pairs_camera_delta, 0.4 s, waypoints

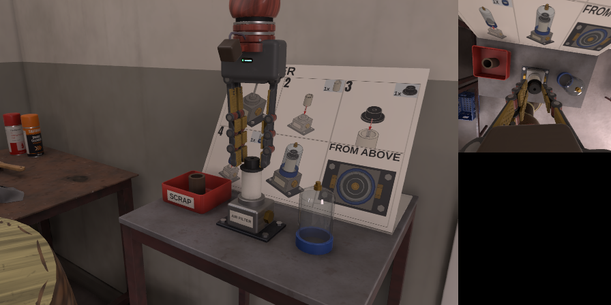R 38 1 587, 0 96 29, 91 12 -41, 33. Camera 305, 0 -96 -29

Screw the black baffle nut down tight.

position x=+0 y=+0 z=+1 rotation rx=-0.4 ry=-50.0 rz=-15.2
